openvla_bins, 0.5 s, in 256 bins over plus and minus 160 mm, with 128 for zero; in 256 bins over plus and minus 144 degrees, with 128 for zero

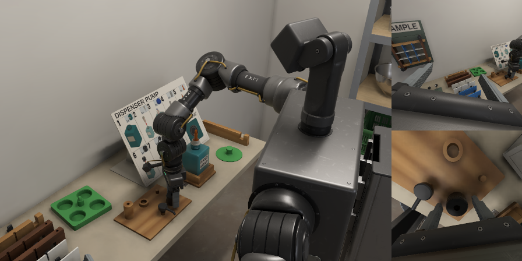R -80 233 1445, -1 85 52, -30 -50 81, 70. L -248 243 734, -56 -37 74, 78 5 62, 110. Camera 1758, 1 -86 -52

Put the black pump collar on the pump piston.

128 128 128 128 128 128 87 128 128 128 128 128 128 255
